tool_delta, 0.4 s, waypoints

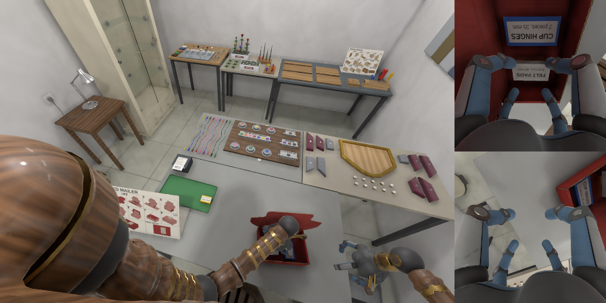R 557 954 124, -11 99 9, -15 -10 98, 90, tips 0 -55 179, 54 0 178, 0 55 179, -54 0 179. L 254 1045 235, 0 100 0, 66 0 -75, 87, tips 0 54 179, 53 0 179, 0 -53 179, -53 -1 179. Base. Camera 1132, 0 76 64, 100 0 0

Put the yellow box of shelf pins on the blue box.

R500500500500500500501t500500500i500500500m500500500r500500500 L485488472501499501501t500500500i500500500m500500500r499500500 B500500500
